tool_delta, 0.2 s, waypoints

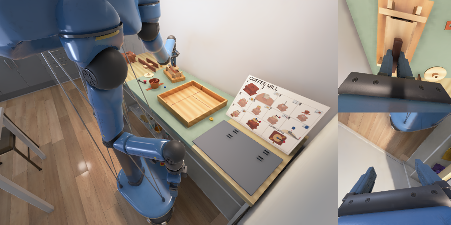R -1 652 285, 0 100 0, 15 0 99, 94. L 15 619 1390, 6 100 7, -93 8 -36, 16. Base. Camera 753, -3 67 75, 100 4 0

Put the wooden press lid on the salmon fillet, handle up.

R500500500 L500501511500500500484 B500500500
